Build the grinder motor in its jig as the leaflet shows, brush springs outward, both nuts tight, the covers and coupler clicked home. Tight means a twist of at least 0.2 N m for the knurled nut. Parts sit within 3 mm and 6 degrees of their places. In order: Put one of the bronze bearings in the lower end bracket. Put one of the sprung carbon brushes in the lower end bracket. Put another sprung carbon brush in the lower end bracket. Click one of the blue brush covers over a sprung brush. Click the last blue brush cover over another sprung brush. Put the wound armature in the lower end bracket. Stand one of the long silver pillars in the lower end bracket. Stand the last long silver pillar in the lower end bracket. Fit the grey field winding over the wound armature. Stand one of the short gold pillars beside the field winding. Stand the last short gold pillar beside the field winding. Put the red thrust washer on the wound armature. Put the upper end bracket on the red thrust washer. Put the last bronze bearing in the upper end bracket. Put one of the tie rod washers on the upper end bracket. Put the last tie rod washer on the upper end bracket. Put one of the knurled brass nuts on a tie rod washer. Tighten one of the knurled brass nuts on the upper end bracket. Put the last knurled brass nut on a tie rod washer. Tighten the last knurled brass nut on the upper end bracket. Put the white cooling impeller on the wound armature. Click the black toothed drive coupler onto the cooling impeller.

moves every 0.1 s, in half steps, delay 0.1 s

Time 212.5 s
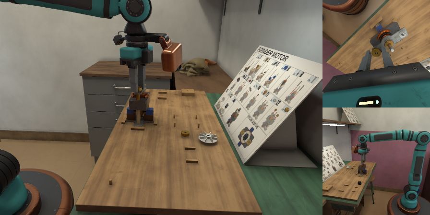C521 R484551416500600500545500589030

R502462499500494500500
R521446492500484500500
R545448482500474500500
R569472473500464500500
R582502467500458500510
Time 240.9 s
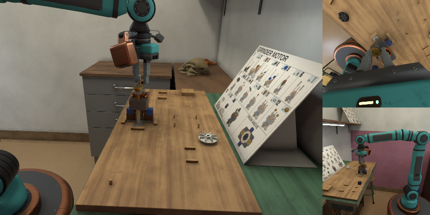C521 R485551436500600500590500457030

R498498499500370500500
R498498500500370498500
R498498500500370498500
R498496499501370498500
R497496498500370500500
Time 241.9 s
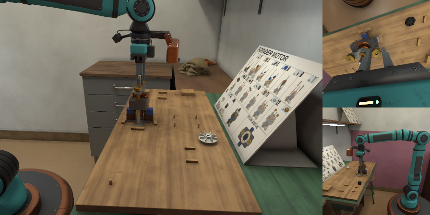C521 R485551436500600499498501600030

R498498500500372500500
R498498499500372500500
R498496499500370500500
R499498499500370500500
R497498499500370500500
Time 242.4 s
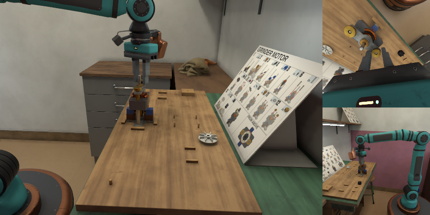C521 R485551436500600499414501551030

R498498501501370502500
R498496500500370502500
R498498500500370500500
R498498499500372500500
R498498499500372500500
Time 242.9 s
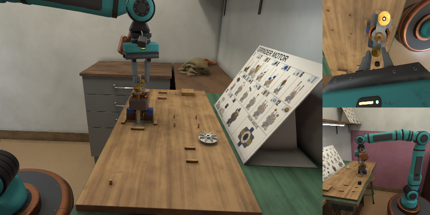C521 R485551436500600500411500454030

R498498499500370500500
R499498498500376500500
R497498499500442500500
R498496499498530501482
R498498500498598500500
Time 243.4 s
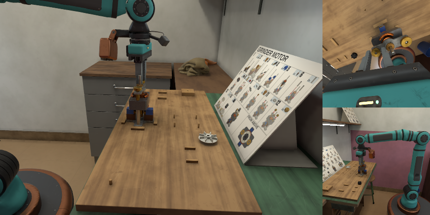C521 R485551436500600501481501402030

R498498499500624500500
R497498499500630500500
R496498498500630500500
R496498499500630500500
R497498498500630500500
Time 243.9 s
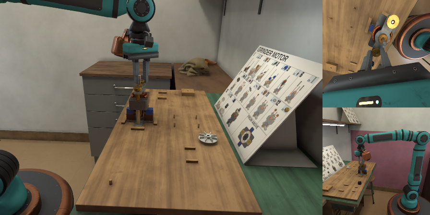C521 R485551436500600500413500451023

R496498499500628500500
R496498498500628500500
R496498498500628498500
R495498497499630498500
R496498497500630500500
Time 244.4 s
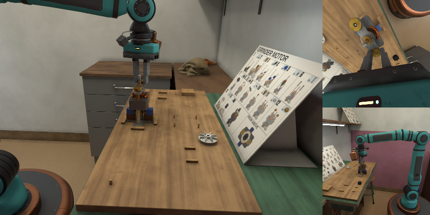C521 R485551436500600500412500548023

R496498498500628500500
R497498498500628500500
R496498498498628499500
R496498499498630499500
R496498498498630500500
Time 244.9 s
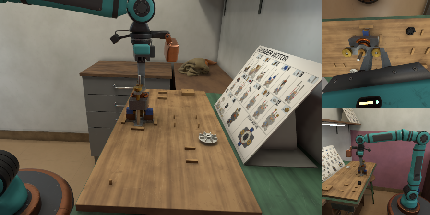C521 R485551436500600500493500600023

R496498499500628500500
R496498499500628500500
R497498499498626501500
R497498500499612501500
R496498499500590500500
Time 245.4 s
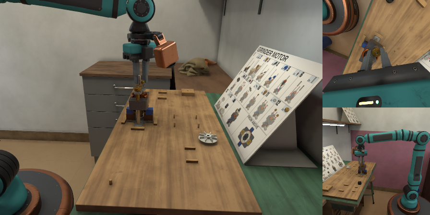C521 R485551436500600500580500559023

R496498498500556500500
R496498499500528500500
hold
hold
hold
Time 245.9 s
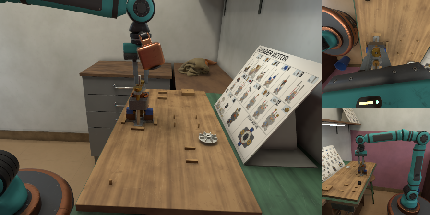C521 R485551436500600500598500521023

R496498499500536500500
R496498499500568500500
R498498500500574500500
R498498500500552502500
R496498498500526502500
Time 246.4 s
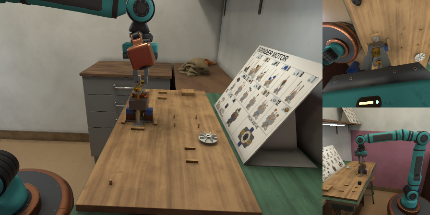C521 R485551436500600500600500491024

R496498499
R496498499500504500500
hold
hold
R496498499500532500500
